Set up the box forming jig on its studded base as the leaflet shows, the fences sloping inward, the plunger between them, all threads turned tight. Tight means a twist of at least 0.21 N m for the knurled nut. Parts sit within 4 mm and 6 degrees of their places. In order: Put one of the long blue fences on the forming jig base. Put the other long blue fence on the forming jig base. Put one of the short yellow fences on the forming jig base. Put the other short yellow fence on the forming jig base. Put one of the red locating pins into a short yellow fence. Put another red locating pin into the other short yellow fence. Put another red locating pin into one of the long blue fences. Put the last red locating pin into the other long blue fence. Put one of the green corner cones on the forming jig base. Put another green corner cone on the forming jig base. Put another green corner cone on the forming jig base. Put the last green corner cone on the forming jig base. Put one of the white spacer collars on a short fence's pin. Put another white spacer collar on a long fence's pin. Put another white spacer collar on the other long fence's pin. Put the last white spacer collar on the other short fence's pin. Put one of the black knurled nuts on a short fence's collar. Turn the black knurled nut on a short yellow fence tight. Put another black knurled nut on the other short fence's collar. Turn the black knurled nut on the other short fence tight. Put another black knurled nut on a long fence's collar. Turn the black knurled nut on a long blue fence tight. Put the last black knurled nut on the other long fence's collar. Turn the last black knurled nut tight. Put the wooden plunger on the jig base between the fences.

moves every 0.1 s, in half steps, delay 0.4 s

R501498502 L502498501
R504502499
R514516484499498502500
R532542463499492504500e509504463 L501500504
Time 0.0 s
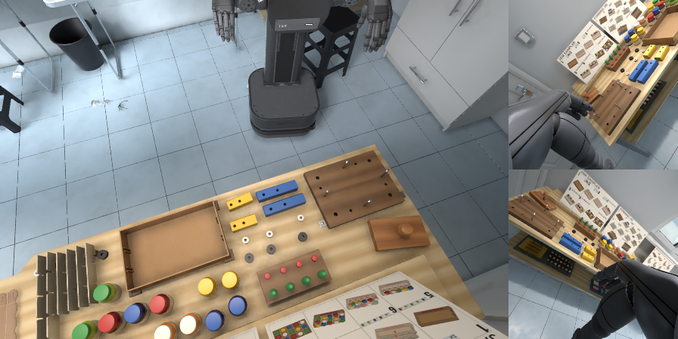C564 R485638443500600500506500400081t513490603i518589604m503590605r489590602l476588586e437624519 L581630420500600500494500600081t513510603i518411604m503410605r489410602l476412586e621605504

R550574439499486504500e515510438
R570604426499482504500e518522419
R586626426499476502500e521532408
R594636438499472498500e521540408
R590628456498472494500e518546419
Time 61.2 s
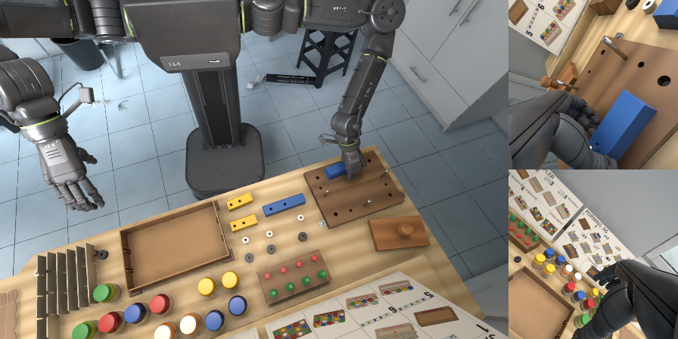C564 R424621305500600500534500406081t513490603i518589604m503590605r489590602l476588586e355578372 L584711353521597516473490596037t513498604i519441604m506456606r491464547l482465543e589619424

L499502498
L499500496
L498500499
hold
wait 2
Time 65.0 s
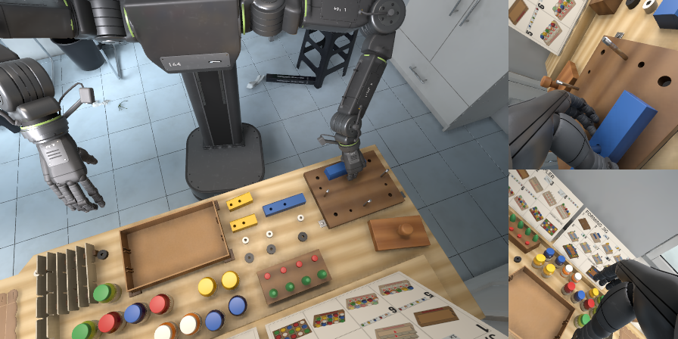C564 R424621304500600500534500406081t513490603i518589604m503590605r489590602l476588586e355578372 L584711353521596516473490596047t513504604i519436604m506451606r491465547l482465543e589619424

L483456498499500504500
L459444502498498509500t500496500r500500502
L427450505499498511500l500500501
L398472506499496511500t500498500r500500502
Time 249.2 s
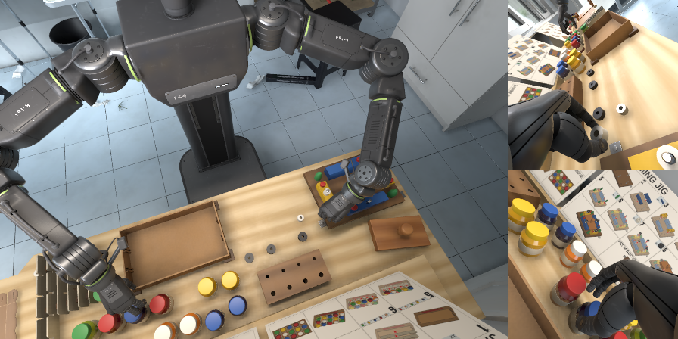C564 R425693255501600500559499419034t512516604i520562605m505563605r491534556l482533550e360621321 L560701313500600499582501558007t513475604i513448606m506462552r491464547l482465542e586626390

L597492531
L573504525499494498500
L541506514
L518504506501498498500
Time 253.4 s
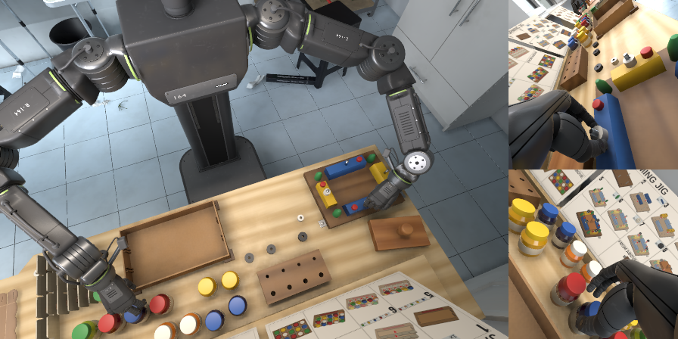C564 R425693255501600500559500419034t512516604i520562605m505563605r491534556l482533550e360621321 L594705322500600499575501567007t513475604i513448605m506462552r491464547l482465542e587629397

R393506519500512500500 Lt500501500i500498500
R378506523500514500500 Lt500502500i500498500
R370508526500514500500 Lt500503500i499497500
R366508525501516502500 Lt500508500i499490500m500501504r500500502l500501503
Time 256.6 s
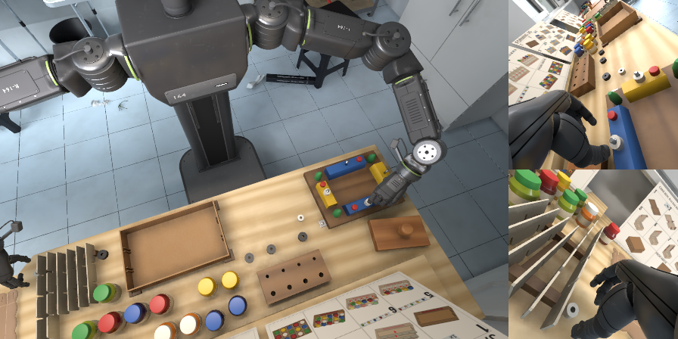C564 R334707271500600500524500403046t512502605i516580606m504542587r491534556l482533550e342617348 L594693322500600499575500567019t513483604i513438605m505464562r492466556l482467550e588623400

Rm500500499
R501500502t500508501i500496501
R501502502t500514501i500490501
R501506504t500515501i500489501
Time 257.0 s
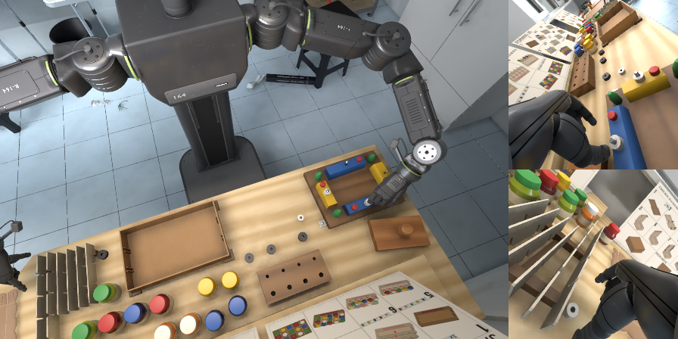C564 R334707271500600500524500403060t512490603i513588604m505537564r491534556l482533550e342617348 L594693322500600499575500567019t513483604i513438605m505464562r492466556l482467550e588623400

R501508504t500512500i500487500
R501508504t500512500i500487500
R502508501t500512500i500487500
R502508501t500505500i500495500
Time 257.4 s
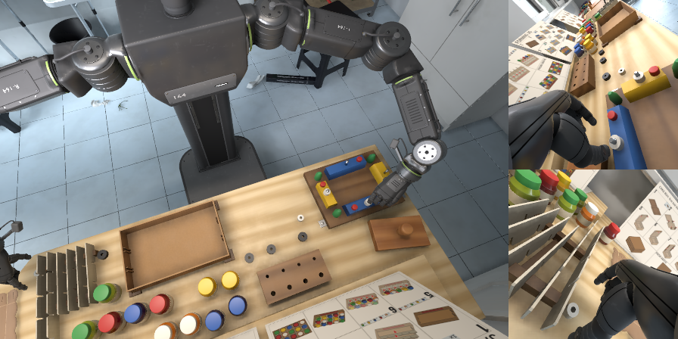C564 R334708271500600500524500403047t513500605i513581605m505537563r491534556l482533550e342617348 L594693322500600499575500567019t513483604i513438605m505464562r492466556l482467550e588623400

R502506501t500502500i500495500
R501504502t500502500
R501504502t500501500
Rt501509499i501491499m500500498r500500499l501500499
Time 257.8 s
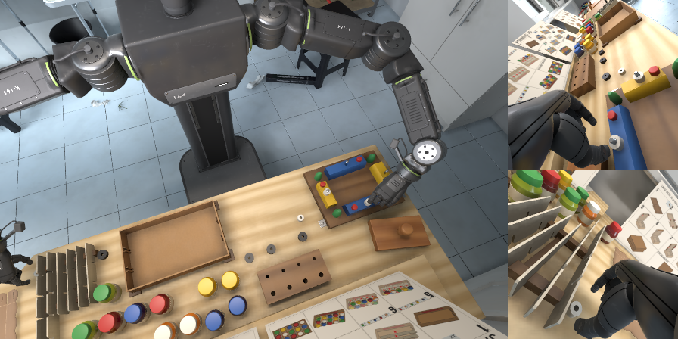C564 R334710271500600500524500403025t512514605i513566605m505537563r491534556l482533550e342617347 L594693322500600499575500567019t513483604i513438605m505464562r492466556l482467550e588623400

Rt500501500i500499500m500499500r501500500l501500500
hold
Rm500500501
Rr499500500
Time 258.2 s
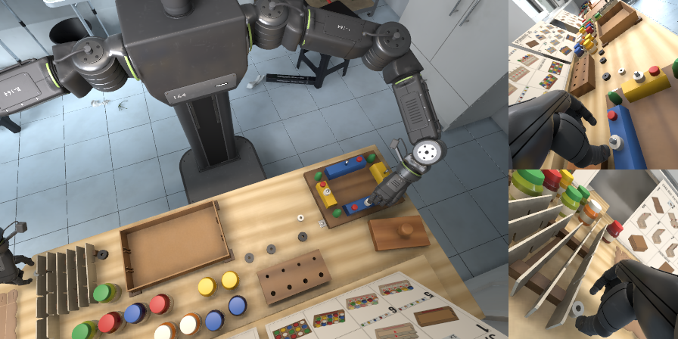C564 R335711271500600500524500403021t512516605i513562605m505537563r491534556l482533550e343618346 L594693322500600499575500567019t513483604i513438605m505464562r492466556l482467550e588623400

Rr499500500
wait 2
B499497500
B495487499
B489473499
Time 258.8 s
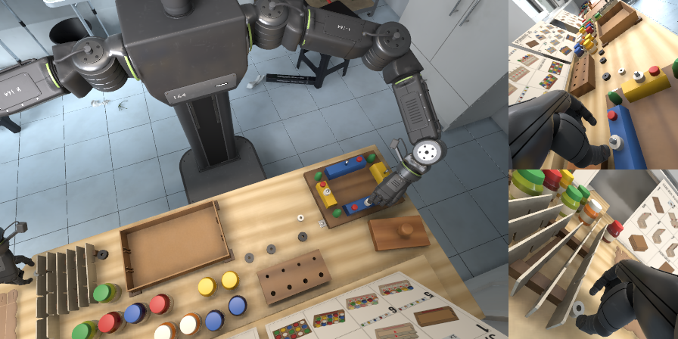C564 R335711271500600500524500403020t513517605i513561605m505537563r491534555l482533550e343618346 L594693322500600499575500567019t513483604i513438605m505464562r492466556l482467550e588623400

B485461498
L488490501 B483455498
B483457498
B487467498
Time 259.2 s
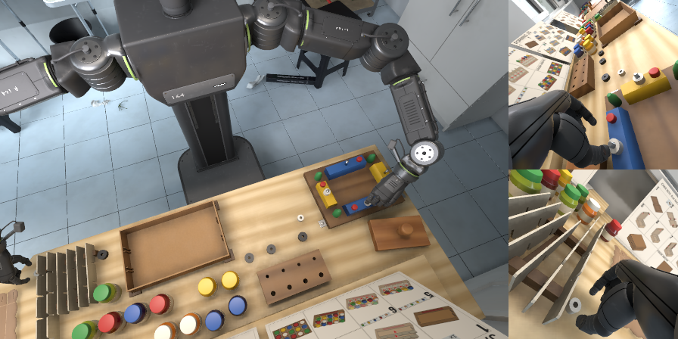C564 R332710271499600500523500403020t513517605i513561605m505537563r491534555l482533550e340618346 L591694322499600499575501567019t513483604i513438605m505464562r492466556l482467550e586623400

B493482499
hold
hold
hold
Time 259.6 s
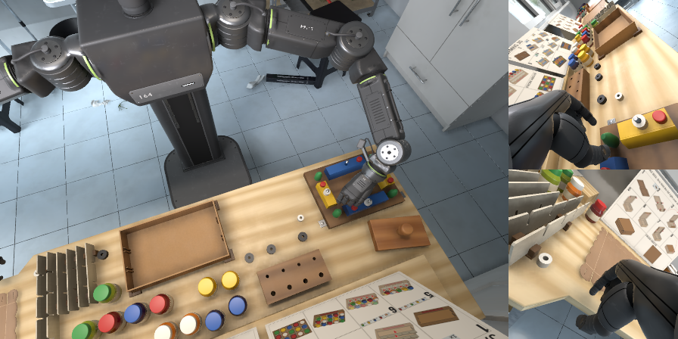C564 R309712273500600500523500403020t513517605i513561605m505537563r491534555l482533550e321618347 L569692322501600499575500566019t513483604i513438605m505464562r492466556l482467550e567623400

hold
hold
hold
hold
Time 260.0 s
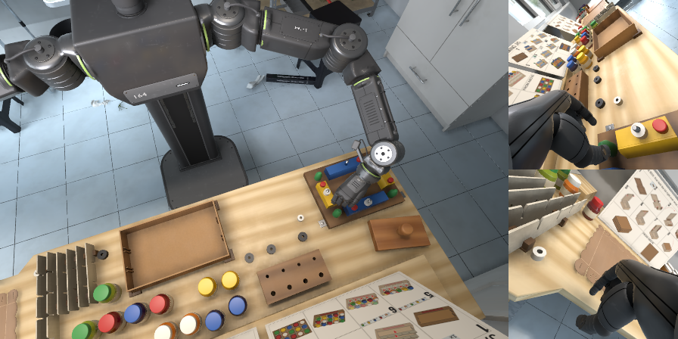C564 R308710273500600500523500403020t513517605i513561605m505537563r491534555l482533550e316618348 L568693322500600499575501566019t513483604i513438605m505464562r492466556l482467550e562623400

hold
hold
hold
R502498501
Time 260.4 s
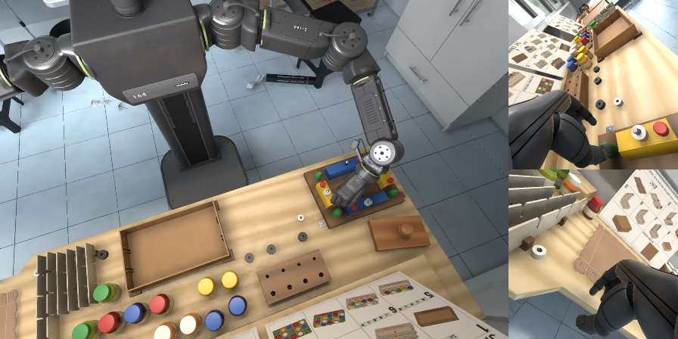C564 R307711273500600500523500403020t513517605i513561605m505537563r491534555l482533550e316618348 L567692322500600499575500566019t513483604i513438605m505464562r492466556l482467550e562623400

R521496501
R543494499
R570490498
R586486496
R596484494
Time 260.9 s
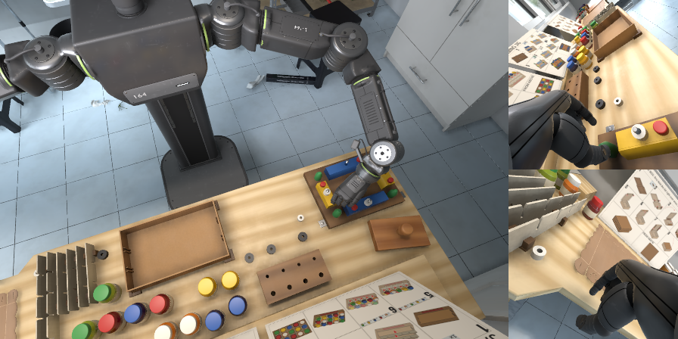C564 R307711273500600500523500403020t513517605i513561605m505537563r491534555l482533550e316618348 L567692322500600499575500566019t513483604i513438605m505464562r492466556l482467550e562623400

R594484494
R581486495
R564490498
R539492498
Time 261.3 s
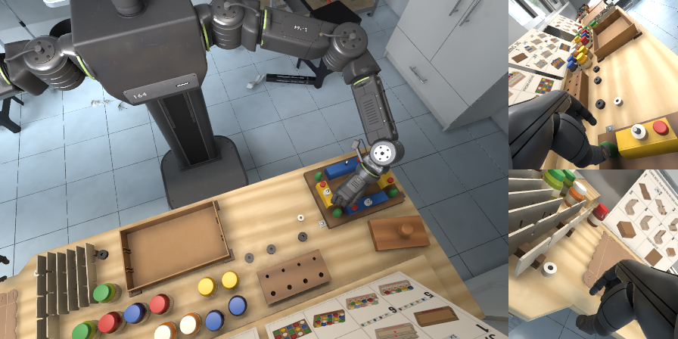C564 R318710272500600500523500403020t513517605i513561605m505537563r491534555l482533550e315616350 L567693322500600499575500566019t513483604i513438605m505464562r492466556l482467550e562623400

R519496501
hold
hold
hold
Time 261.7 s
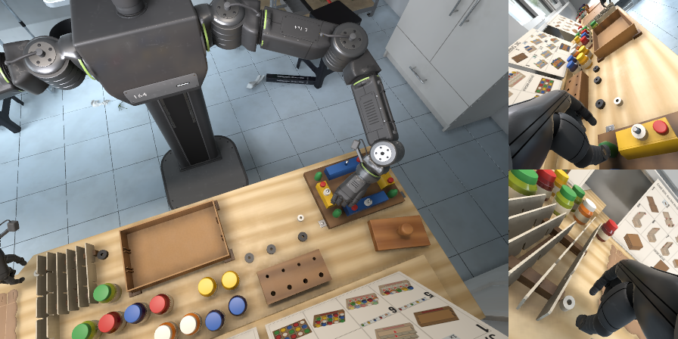C564 R332707271500600500523500403020t513517605i513561605m505537563r491534555l482533550e315616349 L567693322500600499575500566019t513483604i513438605m505464562r492466556l482467550e562623400

R501514502
R501528502
R501542502
R499548502
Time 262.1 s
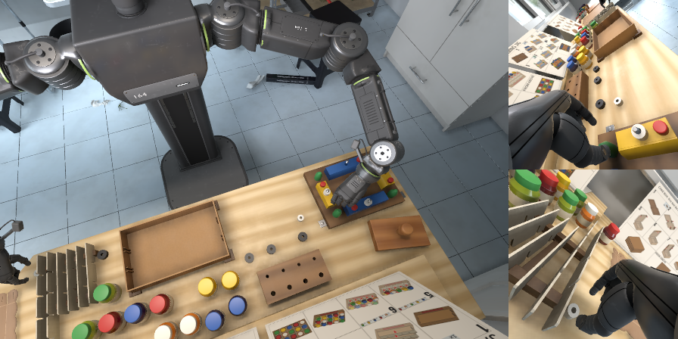C564 R335707271500600500523500403020t513517605i513561605m505537563r491534555l482533550e315616349 L567693322500600499575500566019t513483604i513438605m505464562r492466556l482467550e562623400

R498542501
R498534501
R500518500
hold
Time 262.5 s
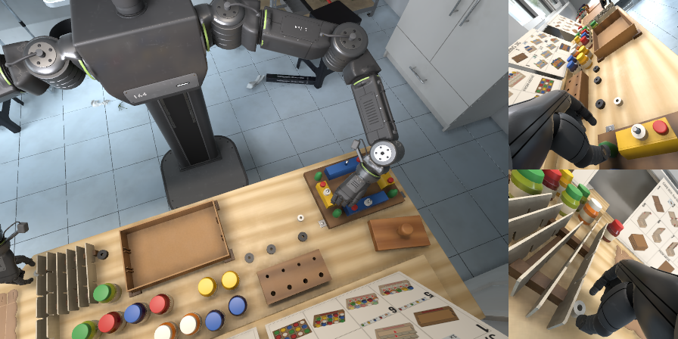C564 R335712271500600500523500403020t513517605i513561605m505537563r491534555l482533550e316617347 L567693322500600499575500566019t513483604i513438605m505464562r492466556l482467550e562623400

R501500502
hold
hold
hold
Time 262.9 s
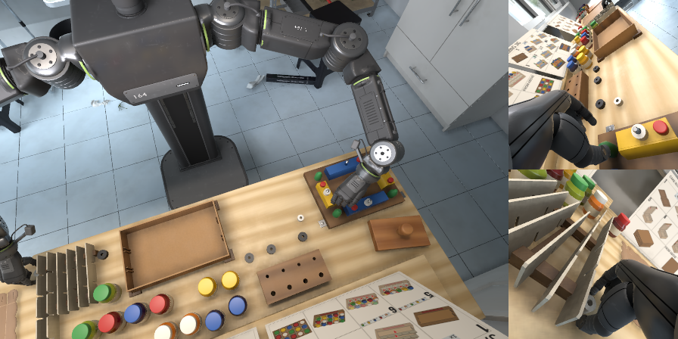C564 R335718271500600500523500403020t513517605i513561605m505537563r491534555l482533550e318620343 L567693322500600499575500566019t513483604i513438605m505464562r492466556l482467550e562623400

Rt500503500i500498500
Rt500506500i500496500
Ri500495500
Rt500505500i500495500
Rt500504500i500495500
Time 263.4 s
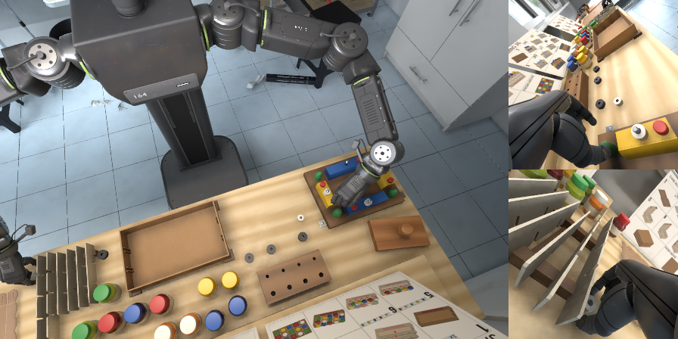C564 R335718271500600500523500403020t513517605i513561605m505537563r491534555l482533550e318620343 L567693322500600499575500566019t513483604i513438605m505464562r492466556l482467550e562623400

Rt500504500i500495500
Rt500501500i500499500
Rt500505498i500495498m500500499
Rt501510497i501491497m500500497r500500498l500500498
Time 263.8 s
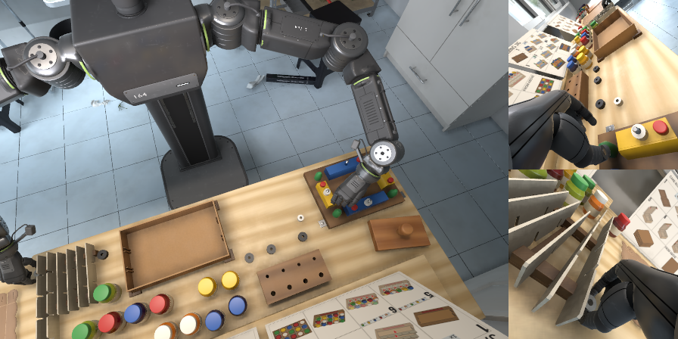C564 R335718271500600500523500403011t513523605i513556605m505537563r491534555l482533550e318620343 L567693322500600499575500566019t513483604i513438605m505464562r492466556l482467550e562623400

Rt501513496i502488496
Rm500500497r500500497
R501496502t500508498i501492498m500500497l501500498
R501492502t500504499i500496499r500500498
R501482502m500500497r500500498l500500498
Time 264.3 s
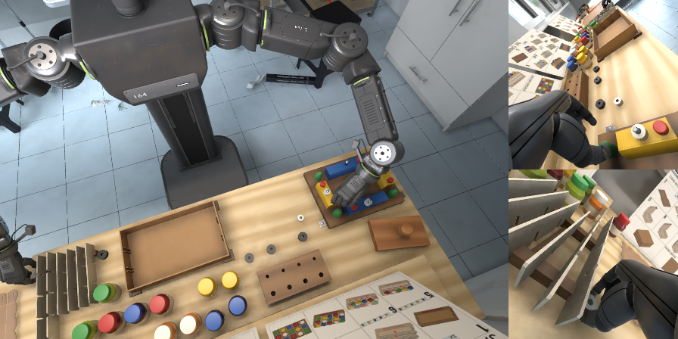C564 R335718271500600500523500403008t513525604i513554605m505537561r491534554l482533549e318620343 L567693322500600499575500566019t513483604i513438605m505464562r492466556l482467550e562623400

R501468502r500500498
R501446502r500501498l500501499
R501426502
R501410502
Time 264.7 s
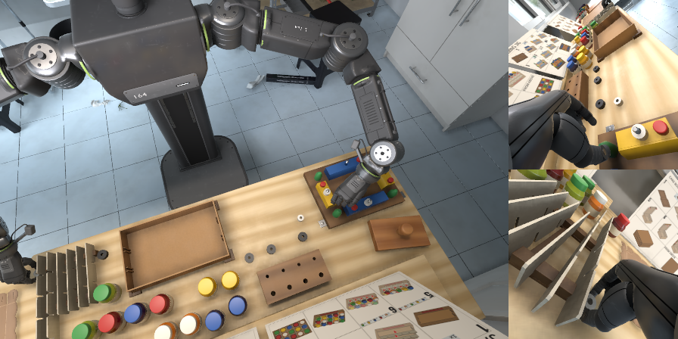C564 R335718271500600500523500403008t512525604i513554605m505537557r492534552l483533547e318620343 L567693322500600499575500566019t513483604i513438605m505464562r492466556l482467550e562623400

R501404504t501506499i501494499r500501499l500501499
R501412502t501507498i501492498m500501499e485482545 Le499502498
R501430502t501509498i501491498m500501498r500501498l500501498
R501458502t501510497i502490497
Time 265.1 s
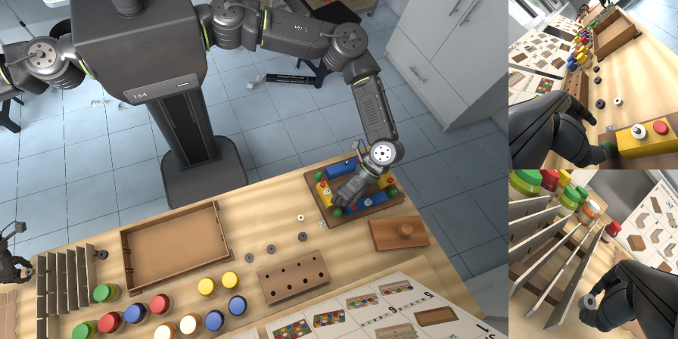C564 R335708271500600500523500403008t512525604i513554605m506537556r492534550l482534546e316617348 L567693322500600499575500566019t513483604i513438605m505464562r492466556l482467550e562623400

R501480502t501508498i502492498
Rt500504499i501495499
Rm500500501l500499501
Rr500500501
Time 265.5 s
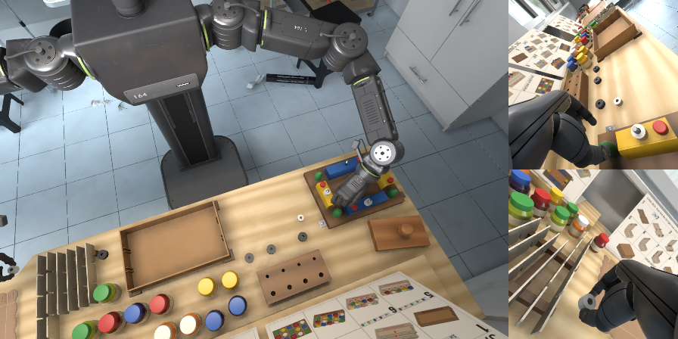C564 R335693271500600500523500403008t513526604i513554605m506538554r492535548l482535544e313613356 L567693322500600499575500566019t513483604i513438605m505464562r492466556l482467550e562623400

hold
hold
hold
R498500501
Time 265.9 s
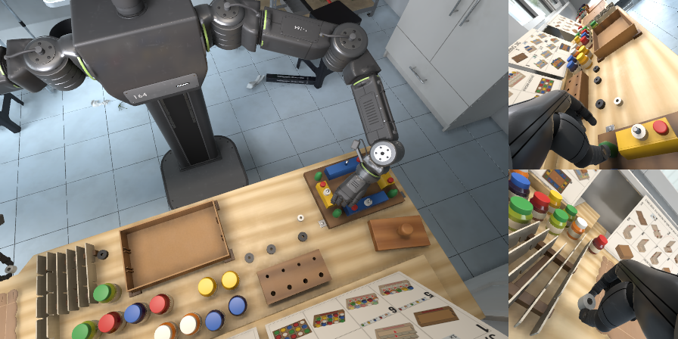C564 R335692271500600500523500403008t513525604i513554605m506538554r492535548l482534544e312612357 L567693322500600499575500566019t513483604i513438605m505464562r492466556l482467550e562623400

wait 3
Rm500499501r500500501l501500501
B500505500
B500515500
B500526500
B500536500
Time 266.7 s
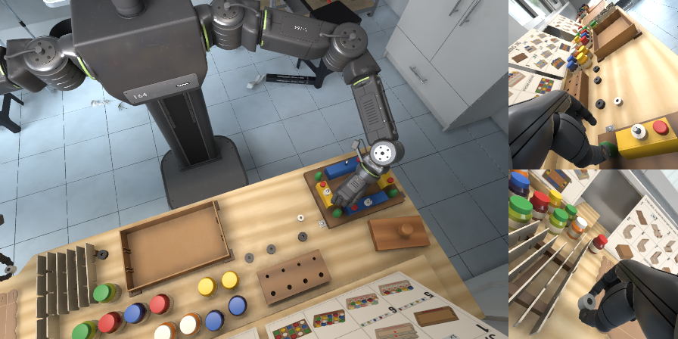C564 R334692271500600500523500403008t513525604i513554605m506538555r492535549l482534544e312612357 L567693322500600499575500566019t513483604i513438605m505464562r492466556l482467550e562623400

B500544500
B501552500
B501558500
B500563500
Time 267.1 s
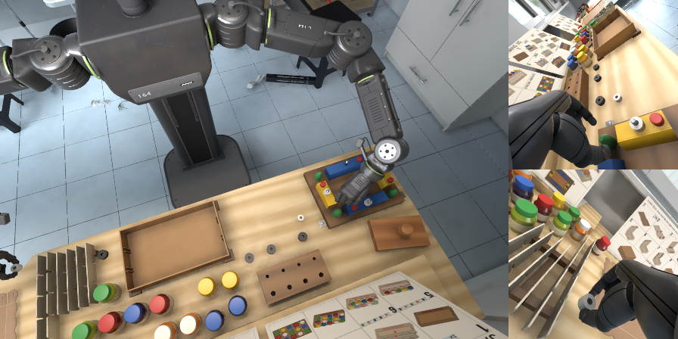C564 R339693272500600500523500403008t513525604i513554605m506537555r492535550l482534545e318612359 L572692323501600499575500566019t513483604i513438605m505464562r492466556l482467550e567623402

B500565500
B500567499
B501566499
B501564500
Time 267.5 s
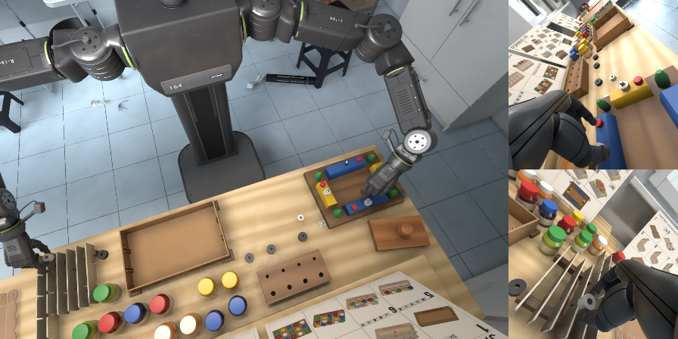C564 R361692280500600500523500403008t513525604i513554605m506537555r492535550l482534545e339612366 L593692331500600499575500566019t513483604i513438605m505464562r492466556l482467550e588623409

B500559500
B500554500
B500547500
B500538500
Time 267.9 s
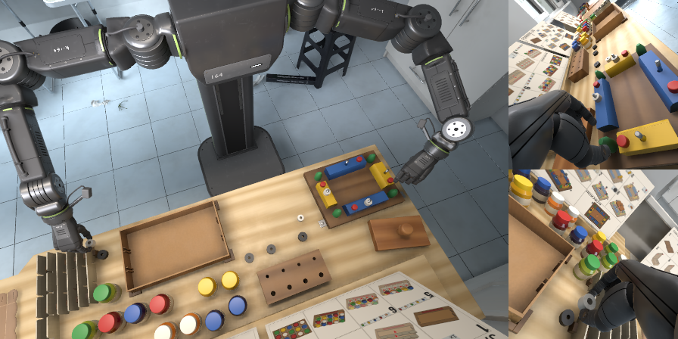C564 R388692290500600500523500403008t513525604i513554605m506537555r492535550l482534545e366612375 L621693340500600499575500566019t513483604i513438605m505464562r492466556l482467550e616623418

B500528500
B500518500
B500508500
hold
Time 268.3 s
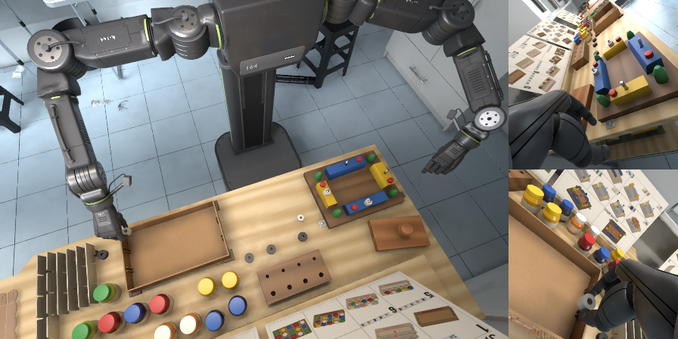C564 R411691297500600500523500403008t513525604i513554605m506537555r492535550l482534545e389612383 L644693348500600499575501566019t513483604i513438605m505464562r492466556l482467550e638623426

hold
hold
hold
hold
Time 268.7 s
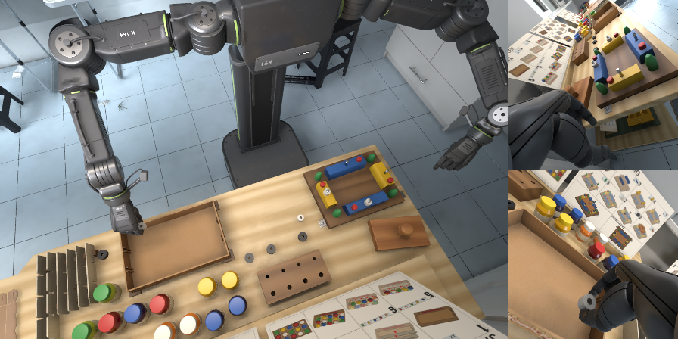C564 R420692300500600500523500403008t513525604i513554605m506537555r492535550l482534545e397612386 L652693351500600499575501566019t513483604i513438605m505464562r492466556l482467550e647623429

R519498510500498500500
R539500517500494500500
R569500526500490500500
R590498535500488500500t501505499i500494498
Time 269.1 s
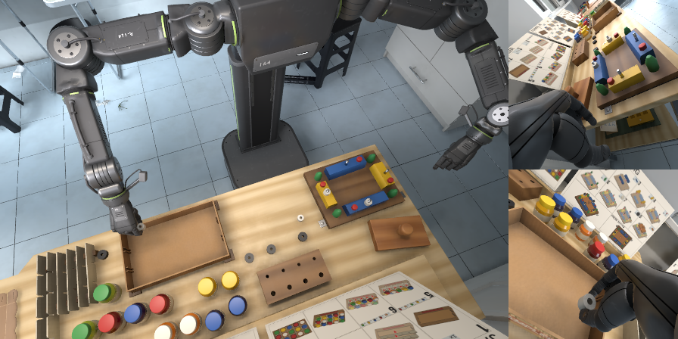C564 R419692300500600500523500403008t513525604i513554605m506537555r492535550l482534545e397612386 L651693350500600499575500566019t513483604i513438605m505464562r492466556l482467550e647623429

R608498540500486500500
R617498544499484498500t502507499i501493498r500500499l500500499
R623500544499482498500t501508498i501492498m500501499
R624500546500482500500t501510497i502491497m500501498r500500498l500501498
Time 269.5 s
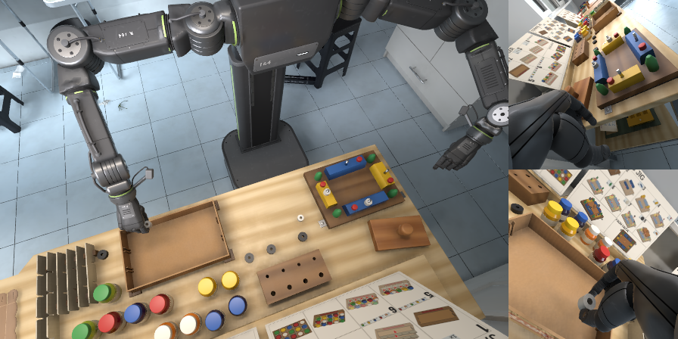C564 R425692302500600500526500403008t513525604i513554605m506537555r492535550l482534545e397612386 L651693351500600499575500566019t513483604i513438605m505464562r492466556l482467550e647623429

R624500546500484500500t500511497i501490497
R624500546500484500500i502489496r499501498
R624500546501482498500m500500499
R624500546501482498500t501512496i502488496
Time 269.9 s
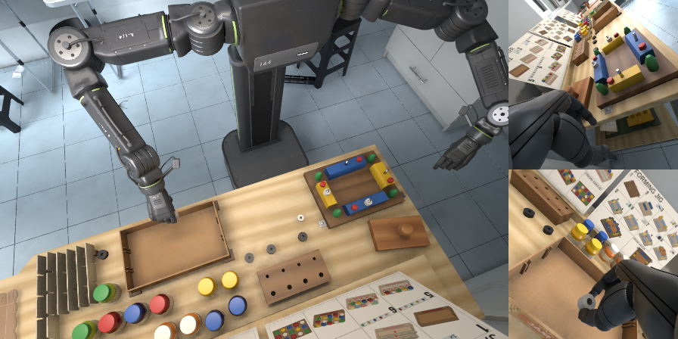C564 R445692309500600500535500406008t513525605i513553605m506537555r492535549l482534545e398613384 L652693351500600499575500566019t513483604i513438605m505464562r492466556l482467550e647623429

R624498546501482498500
R622498547500484500500e549526417
R622498547500484500500e560528412
R622498547500482500500
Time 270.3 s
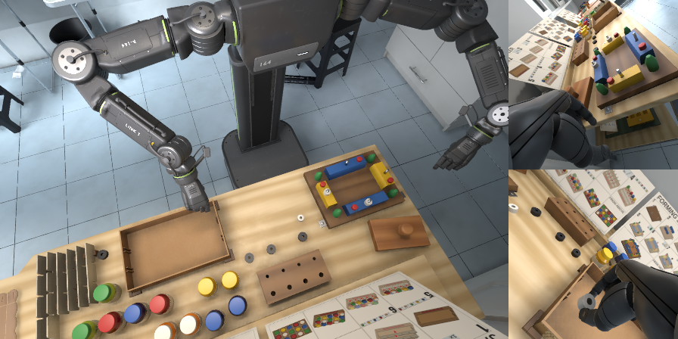C564 R468692317499600500544500410007t513525604i513553604m506538553r491536547l482535543e401616376 L652693351500600499575500566019t513483604i513438605m505464562r492466556l482467550e647623429

R624500546499482498500
R624500546499482498500
R622500547499482498500
R622498547500482500500e613534425
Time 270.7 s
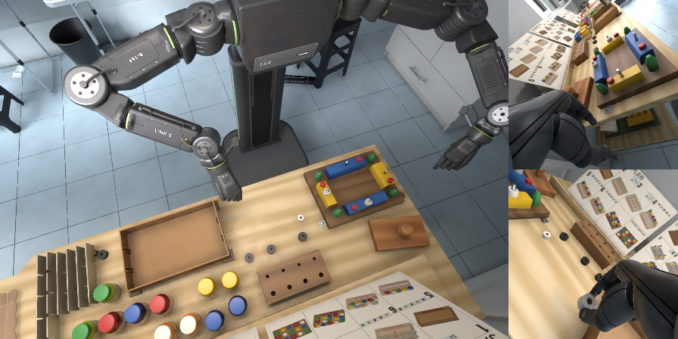C564 R490692325499600500553500415007t513526604i513553604m506538553r491536547l482535543e409621362 L652693351500600499575500566019t513483604i513438605m505464562r492466556l482467550e647623429

R622498547500484500500e621530431
R622500547500484500500e628530442
R622500547499484498500e629528454
R622498547499482498500
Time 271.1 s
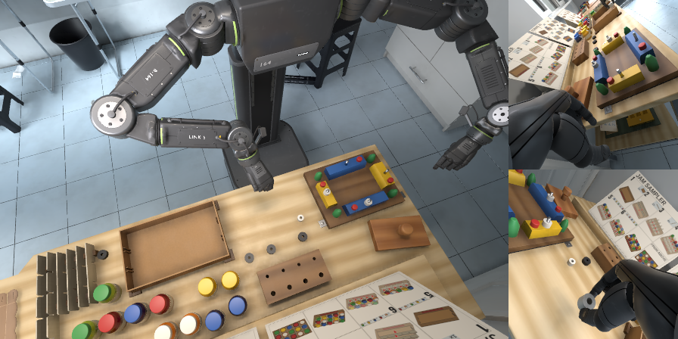C564 R512692333500600500562500422007t513526604i513553604m506538553r491536547l482535543e424628347 L652693351500600499575500566019t513483604i513438605m505464562r492466556l482467550e647623429

R622498547499482498500
R622498547499482498500
R622498547501482498500e627516496
R619500545499482498500e625510505
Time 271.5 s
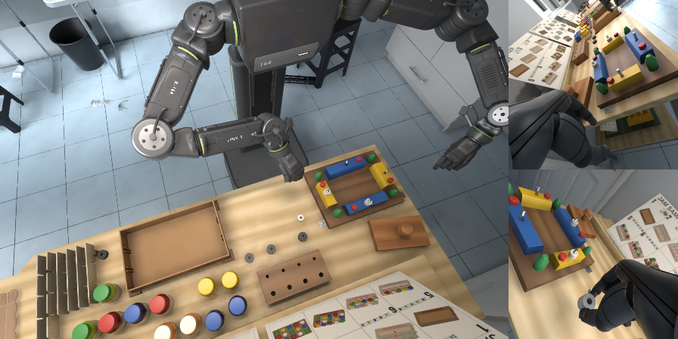C564 R534693341499600500570500428007t513526604i513553604m506538553r491536547l482535543e447634336 L652693351500600499575500566019t513483604i513438605m505464562r492466556l482467550e647623429

R617502544499482498500e619508512
R610506542499480498500e608508519
R592514534499484498500
R567520526499490498500
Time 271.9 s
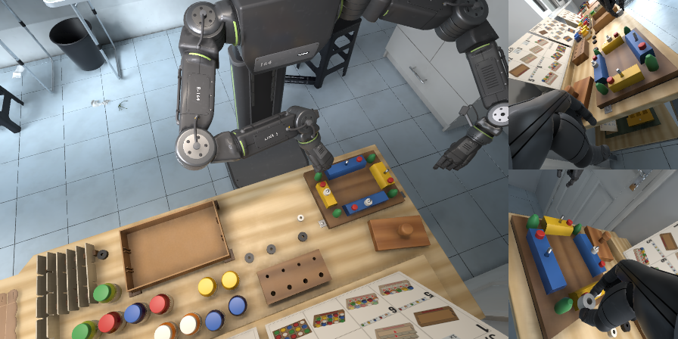C564 R557692349500600500577500436007t513526604i513553604m506538553r491536547l482535543e470638333 L652693351500600499575500566019t513483604i513438605m505464562r492466556l482467550e647623429

R537516515
hold
Rt500510497i502491497
R498500499t499506499i501495499
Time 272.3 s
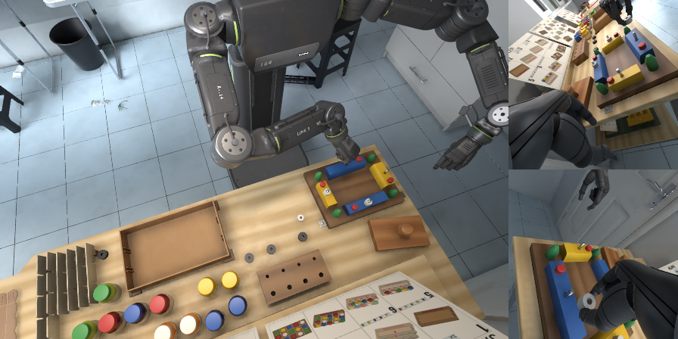C564 R577694357499600500584501445007t513526604i513553604m506538553r491536547l482535543e490639335 L652693351500600499575501566019t513483604i513438605m505464562r492466556l482467550e647623429

Rt499505499i500496499m500500501r500500501
Rt500505499m500500502r500499502l500499501
R495502497
R494504493i501495499
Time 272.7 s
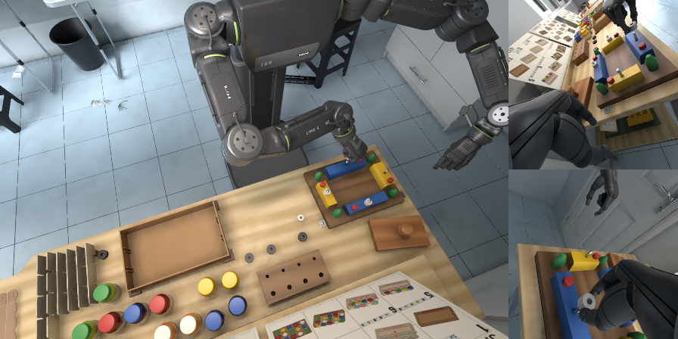C564 R582696359500600500585500447007t513526604i513553605m506538553r491536547l482535543e494641338 L652693351500600499575501566019t513483604i513438605m505464562r492466556l482467550e647623429

R494508493
R495510497
R496510501
hold
